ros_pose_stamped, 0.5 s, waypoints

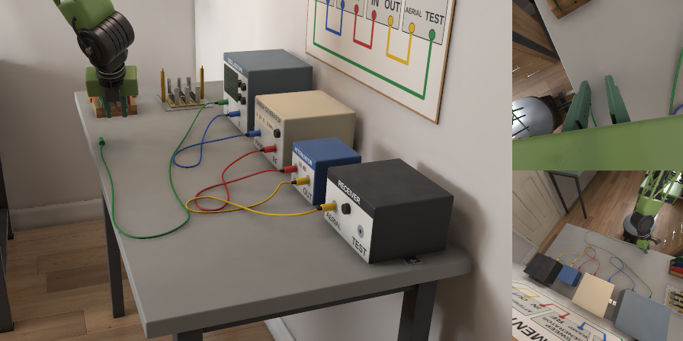R 819 199 864, 2 50 -87, 100 -3 1, 26. Base. Camera 884 -1241 1344, 17 90 -40, 98 -18 2
pose: {position: {x: 0.8187, y: 0.1986, z: 0.8640}, orientation: {x: -0.693, y: -0.674, z: -0.187, w: 0.176}}
gripper: {position: 0.0256}
base: {forward: 0.0000, left: 0.0000, turn_left: 0.000}

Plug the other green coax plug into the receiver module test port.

pose: {position: {x: 0.7780, y: 0.1775, z: 0.8414}, orientation: {x: -0.626, y: -0.736, z: -0.170, w: 0.195}}
base: {forward: -0.0001, left: 0.0000, turn_left: 0.000}
